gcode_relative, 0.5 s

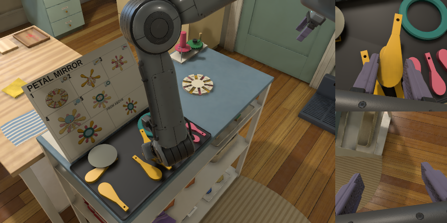R 404 -342 136, 22 29 -93, 74 -67 -3, 94. L 107 556 69, 62 0 -78, -1 -100 -1, 41. Base. Camera -431 747 813, 64 -30 -71, -42 -91 0

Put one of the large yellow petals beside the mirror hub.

T2 G91 G1 X77.9 Y-84.8 Z-0.6 A-0.2 B0.2 C-17.8 S30.6
